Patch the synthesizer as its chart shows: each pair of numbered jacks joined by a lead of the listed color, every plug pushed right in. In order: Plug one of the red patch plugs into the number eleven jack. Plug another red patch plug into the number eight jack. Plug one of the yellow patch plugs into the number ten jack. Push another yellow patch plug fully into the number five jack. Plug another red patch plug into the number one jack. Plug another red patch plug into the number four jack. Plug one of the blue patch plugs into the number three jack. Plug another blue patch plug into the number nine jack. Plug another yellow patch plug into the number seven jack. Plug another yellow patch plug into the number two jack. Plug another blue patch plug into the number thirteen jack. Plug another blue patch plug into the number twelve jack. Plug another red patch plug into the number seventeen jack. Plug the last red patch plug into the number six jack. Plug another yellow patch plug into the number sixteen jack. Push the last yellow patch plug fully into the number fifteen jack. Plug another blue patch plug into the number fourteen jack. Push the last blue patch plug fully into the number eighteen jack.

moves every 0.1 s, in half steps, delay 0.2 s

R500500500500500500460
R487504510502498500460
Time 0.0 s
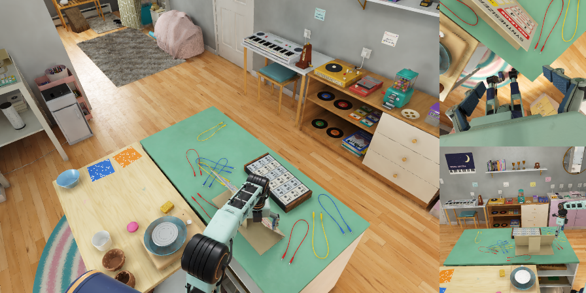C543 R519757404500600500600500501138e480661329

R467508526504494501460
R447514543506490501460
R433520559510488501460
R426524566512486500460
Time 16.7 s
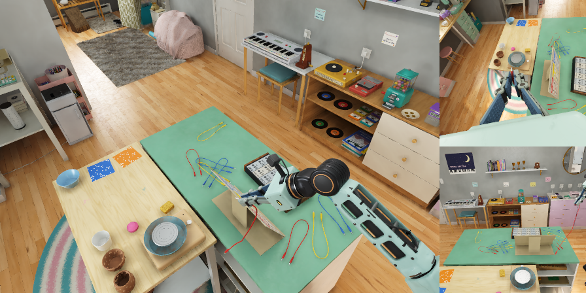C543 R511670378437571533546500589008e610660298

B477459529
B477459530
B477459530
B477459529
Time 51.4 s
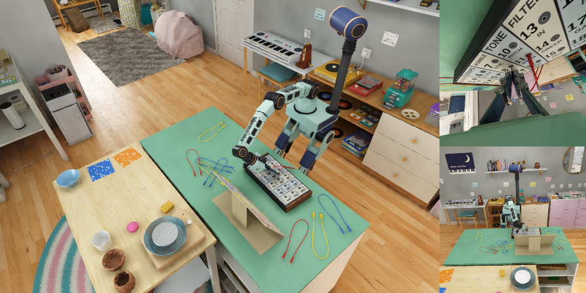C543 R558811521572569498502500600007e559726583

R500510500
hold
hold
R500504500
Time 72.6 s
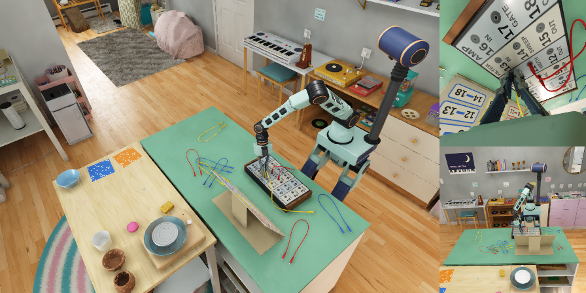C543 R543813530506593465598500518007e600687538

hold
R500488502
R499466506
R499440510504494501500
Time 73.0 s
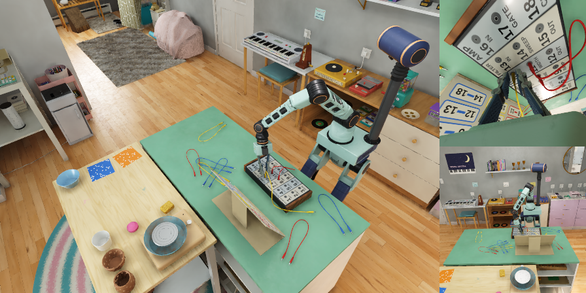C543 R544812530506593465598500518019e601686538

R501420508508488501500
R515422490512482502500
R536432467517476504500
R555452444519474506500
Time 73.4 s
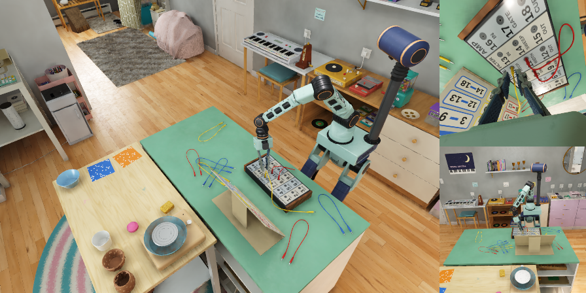C543 R544801532507594468598500522019e607680539

R564468433519476506500e577472472
R566484431517478506500
R567492429515476506500
R569496428515476508500
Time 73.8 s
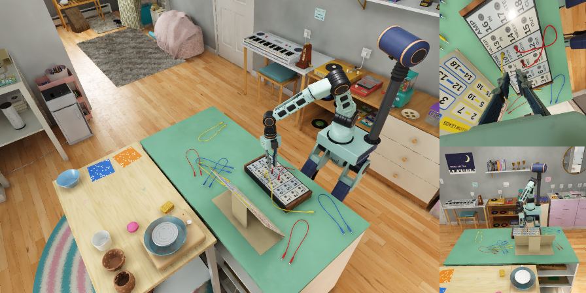C543 R553789522507598482592500538019e622673535

R566496433515478508500
R562498435513480508500
R555498442511482507500
R539500461507462505500
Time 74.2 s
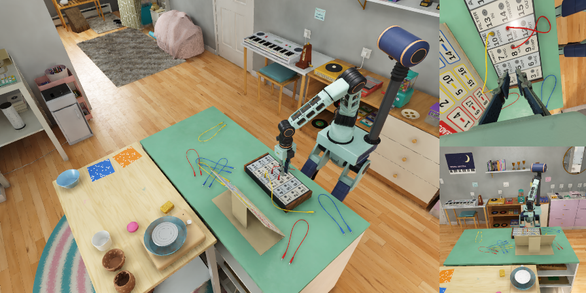C543 R567788506504600494585500553019e635670531

R518500482502426502500
R504500498500402500500
R498500500498394498500
R500500500498390498500
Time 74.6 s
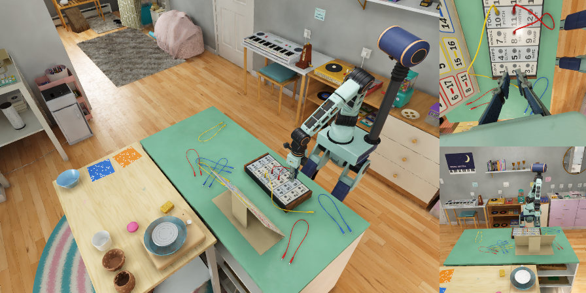C543 R576788497500600501555500583019e640668531

R498500500500392500500
R500500500500392500500
R500500500500392500500e491498511
R500500500500392500500
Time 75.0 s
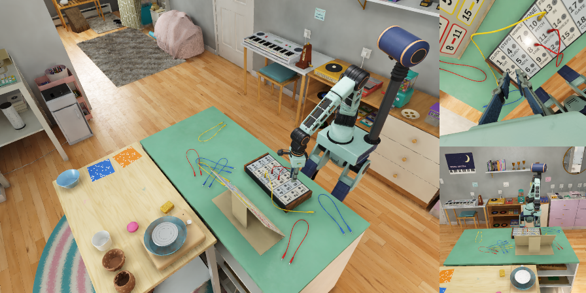C543 R575788497500600500477500597019e637667536

R502500500500390498500
R498500502500392498500
R498500500498392500500
R500500500498392500500
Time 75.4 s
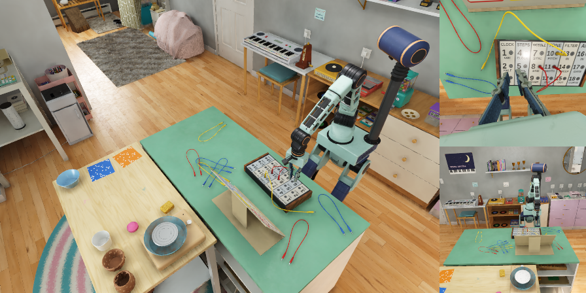C543 R576788497500600500419500558019e635667538

R500498500500394500500
R500500500500390500500
R500500500500392500500
R500500500500394500500
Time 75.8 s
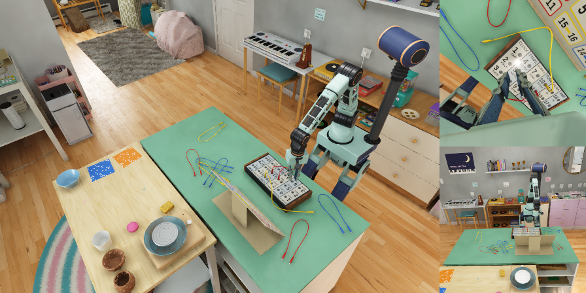C543 R575788497500600500405500470019e631667542

R500500500498394500500
R513500488498412496500
R538498467497448490500
R560502448496470486500e502506482
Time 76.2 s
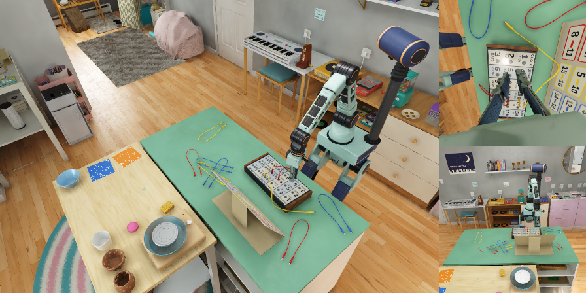C543 R575788497500600500447500415019e630667544

R569508439496478484500
R570522436496476482500
R565540441495476480500
R554558449495476480500
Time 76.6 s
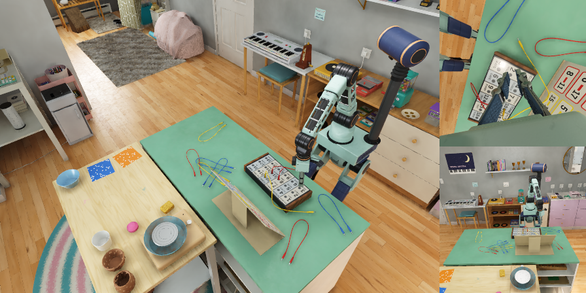C543 R586788487509600498475500403019e629668541

R543574460497476480500
R530580470498478482500
R519574479498480484500
R516562486498484486500
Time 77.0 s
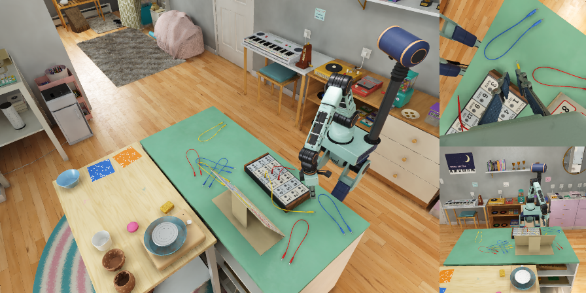C543 R598800475523597499494501400019e620676531

R511548489499488490500
R507528493499492494500
R502512498
hold
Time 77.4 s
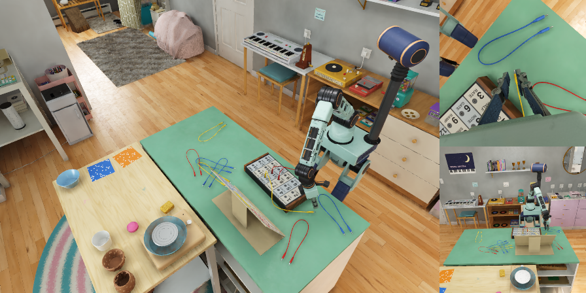C543 R602815471534594503507500400019e609688523

hold
hold
R496506501501500492508
R492514501502500484500
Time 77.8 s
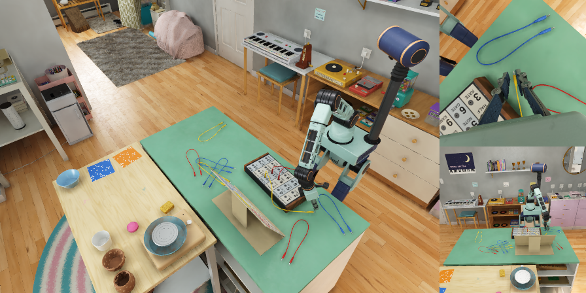C543 R602816471534594503508500400019e609688523

R486520502503500475500
R486522500502500471500
R486522500502500471500
R488522502503500473500
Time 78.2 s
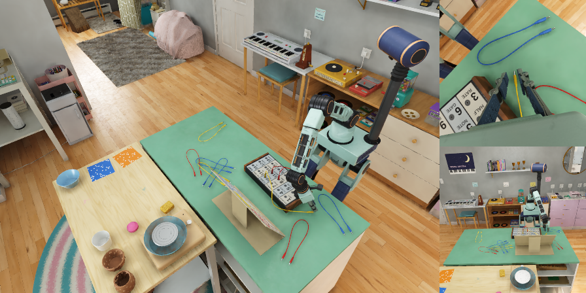C543 R600819471549587504508500400027e600698522

R490520501503500475500
R494518501501500480500
R496518499500502484500
R496516501500502486500
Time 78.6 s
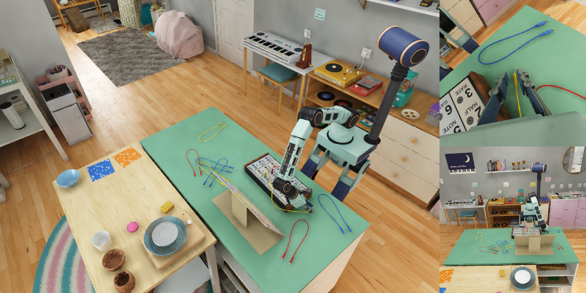C543 R597823472563577506509500400027e592709521

R496518501501500490500
R498520498501500494500
R500514500
hold
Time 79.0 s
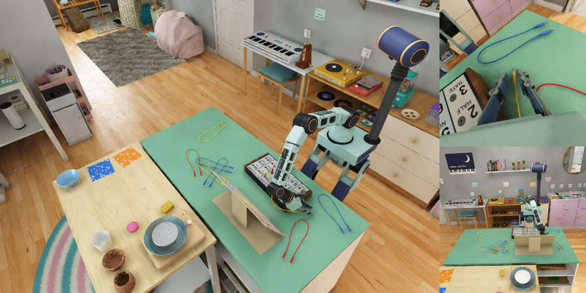C543 R597827472570571506508500400027e588719521

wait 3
R496502501
R494502501
hold
R496502501
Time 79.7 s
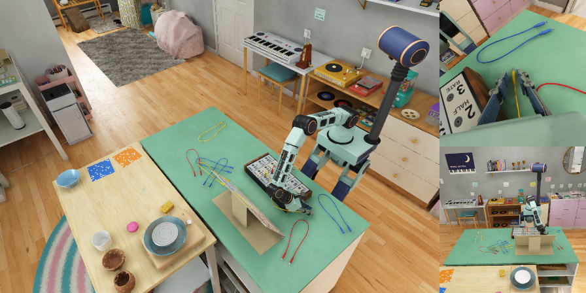C543 R597828472571570506508500400027e587721520

hold
hold
R498502500500500500490
R498502500500500500490
R498502500500500502490
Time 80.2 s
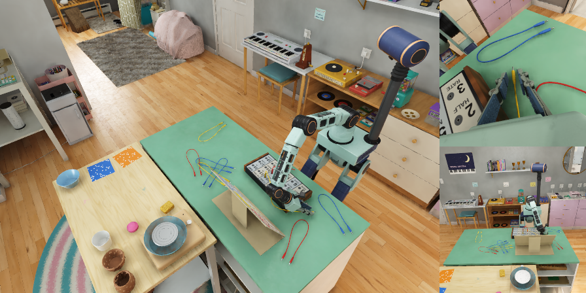C543 R596828472571570506508500400027e587721520

R500502500500500502479
hold
hold
hold
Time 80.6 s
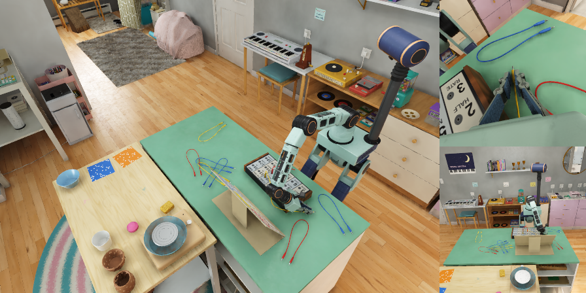C543 R596828472570571506508500400009e587721520

hold
hold
hold
R500496500e505494495
R500480500499502504500
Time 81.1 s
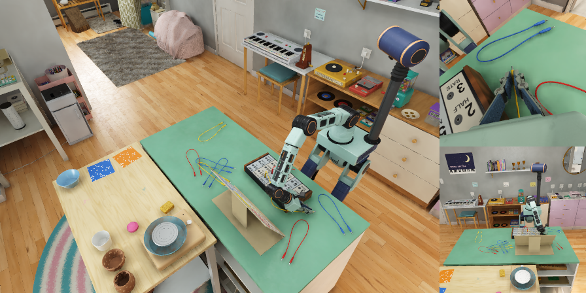C543 R596828472570571506508500400008e587721520

R502460502499506508500
R501446504498512518500
R501444506499516526500
R501442508500520530500
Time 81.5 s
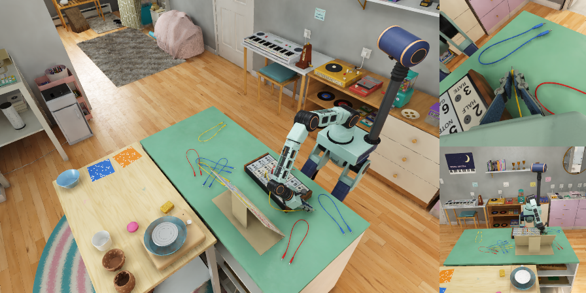C543 R596821472565576502503500400008e591710523

R501440508502520530500
R499442508504520530500
R499442506504520532500
R501442508506520531500
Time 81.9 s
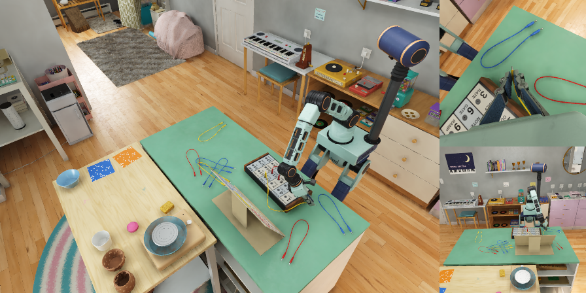C543 R596810474549587495489500401007e600692528

R499442508506522531500
R497444508508520531500
R492446513510520531500
R488450518512520529500
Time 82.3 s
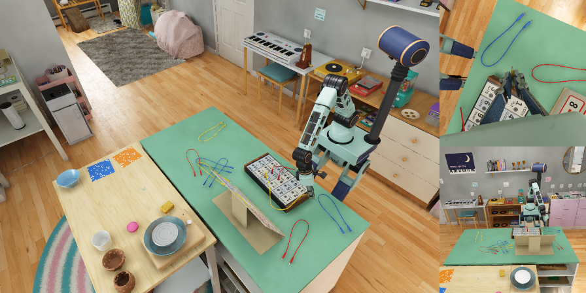C543 R596797475525596492473499404007e617676534

R483456524512520529500
R478464531514522530500
R474474536514522530500
R469482538516520528500
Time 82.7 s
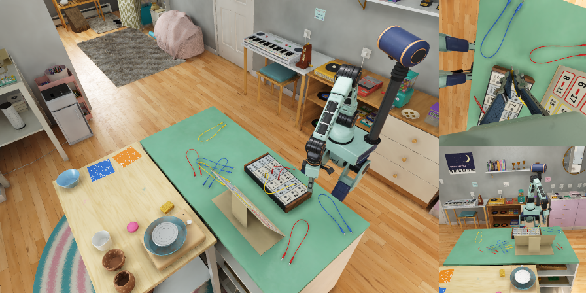C543 R592786481500600500457500410008e635666540

R465492543518520528500
R465500543518522528500
R465506543518522528500
R465512543519520526500
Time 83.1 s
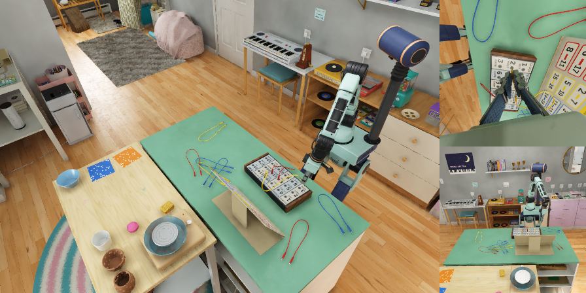C543 R587784489483598511445500417008e639665540

R467518541521520525500
R469526538521522525500e503524445
R470534534521522523500e501534433
R474544530523520523500e494546422
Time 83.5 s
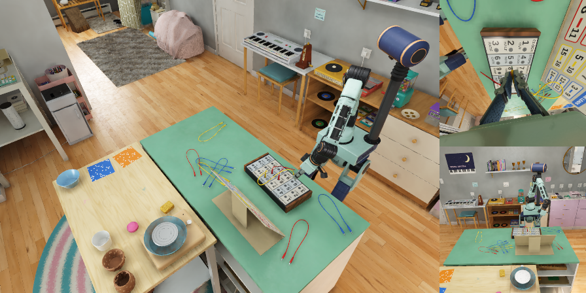C543 R579787499467589532430500428008e640668531

R477554525525520523500e491556412
R484558516523518519500
R489558509518516516500
R493550507511508509500
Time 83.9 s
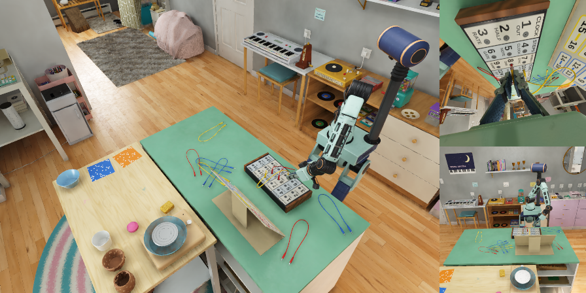C543 R574797504461577551421500439008e639676518

R497544506504502503500
R499524504
R500508502
hold
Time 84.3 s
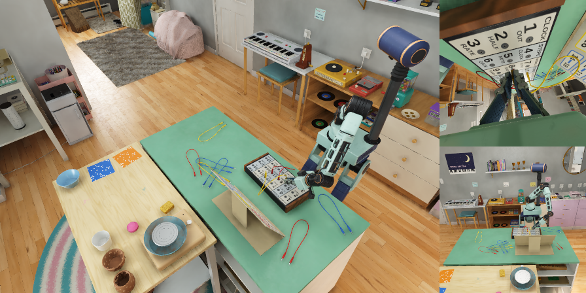C543 R573807506459570558418500443008e637688505

hold
hold
R503504496502500502500
R505508493
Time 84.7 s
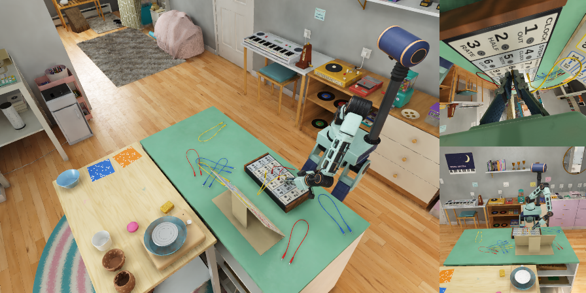C543 R573807506460571558418500443008e637688505

R505512493502500502500
R502510498
R500510500
R500510500
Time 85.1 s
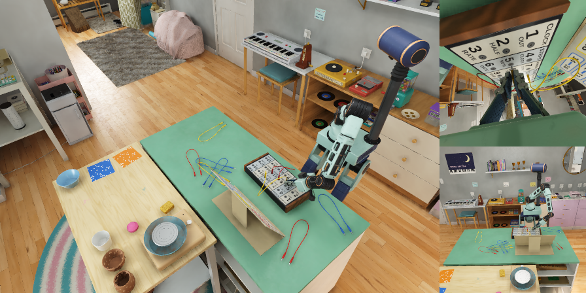C543 R573809505459569559418500443008e637690503

R500510500
R500508500
R500510500
R500512500
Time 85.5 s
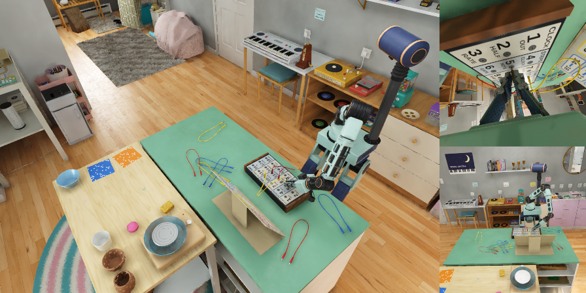C543 R573811505459569559418500443007e637691502

hold
hold
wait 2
R500502500487500490500
R498502500473500479500
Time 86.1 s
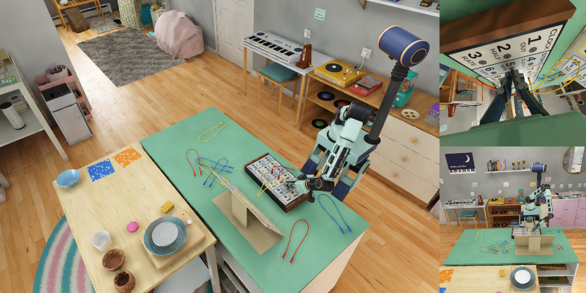C543 R573812505459569559418500443007e636692502

R498502502467500476500
R500502500471500478500
R502508500482500486500
R502512500491500493500
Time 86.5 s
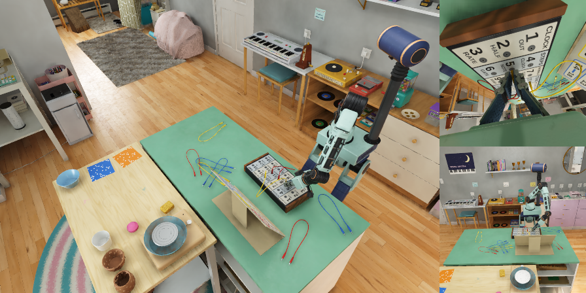C543 R573811505467581547418500443007e632684511

hold
hold
R502512500
hold
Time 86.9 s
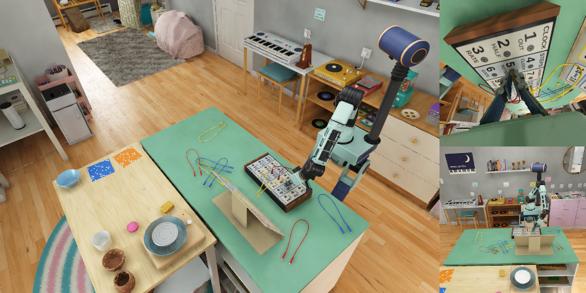C543 R573811505471587541418499443007e630681516

hold
R502508500
R502512500
R502518500
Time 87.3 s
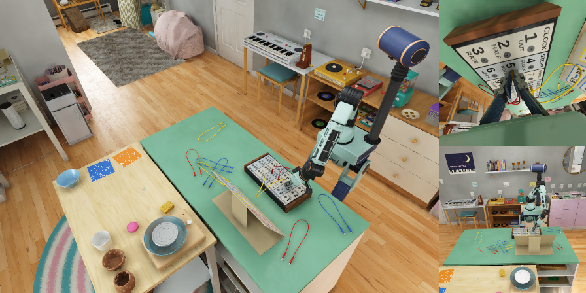C543 R573812505471587540418499443007e630681515

R502520500
R502524500
hold
hold
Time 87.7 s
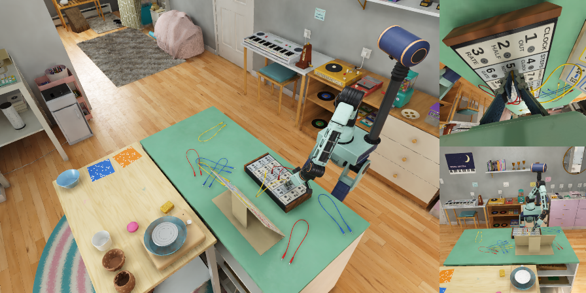C543 R573812505471586541418499443007e630682515

hold
R500522502
R499522504
R501520504
R504520501
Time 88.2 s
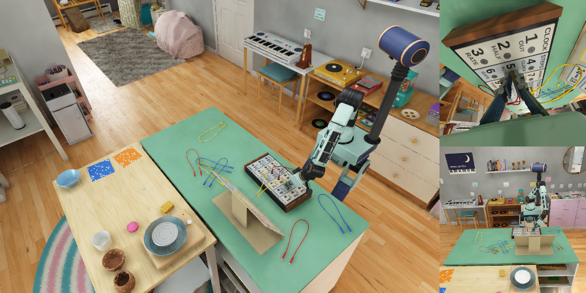C543 R573813505470586541418499443008e630682514

R504520499
R503520496
R501520496
R500520498
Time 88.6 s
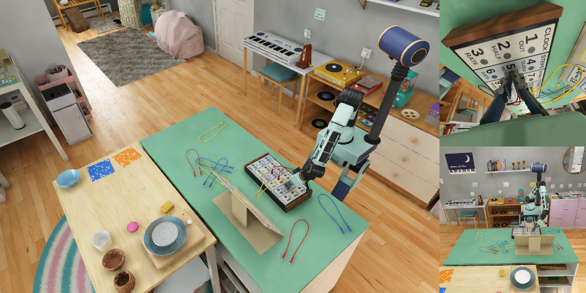C543 R573813505470586541418499443007e630682514

R500520500
R500520502498500496500
hold
R502518500
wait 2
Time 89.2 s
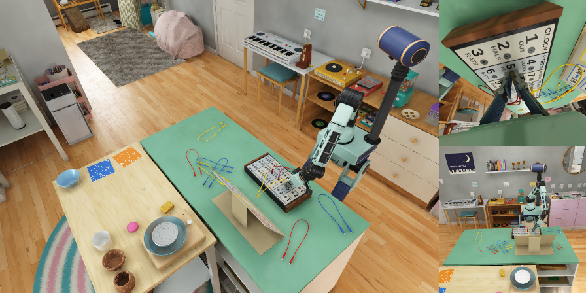C543 R573813505471586542418499443007e630682514

R502510500498500496510
R502502500498500496507
R500498502
hold
R500490500
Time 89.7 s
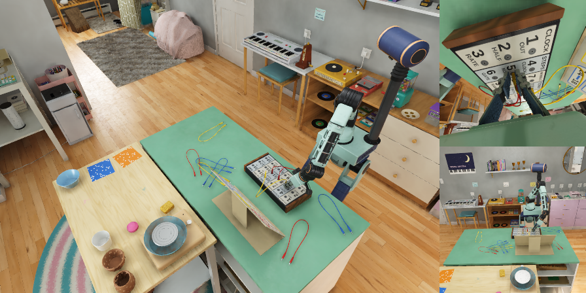C543 R573813505472587541418500443015e629682515

R500484498
R500488500
hold
hold
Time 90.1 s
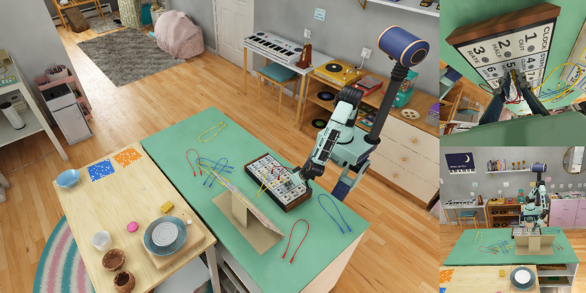C543 R573811505472587540418500443015e630681516

R500500500500500500485
hold
hold
hold
hold
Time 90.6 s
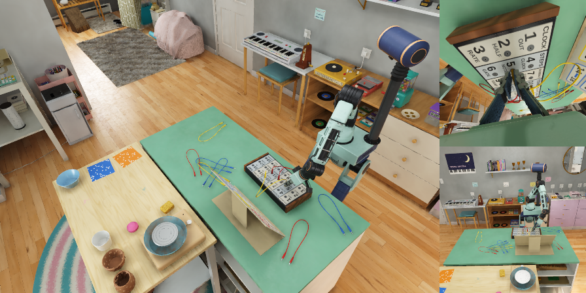C543 R573811505472587540418500443007e630680517

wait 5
R500502500
R500506500
R500512500
R500516500
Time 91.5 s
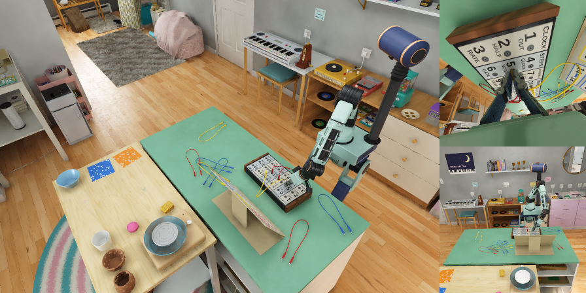C543 R573811505472587541418500443006e630680516

R500520500
R498520502
R499520504
hold
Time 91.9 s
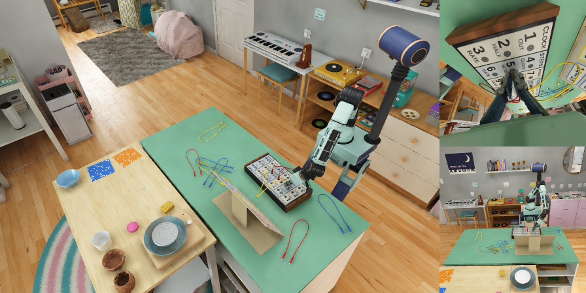C543 R573811505471586541418500443006e630681515

R502520502
R504520499
R504520498
R500520498
R498520498
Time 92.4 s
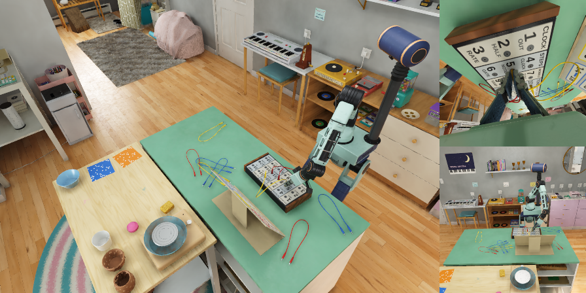C543 R573811505471586541418499443006e630681515

R498520500
R498520502
R500520502
hold
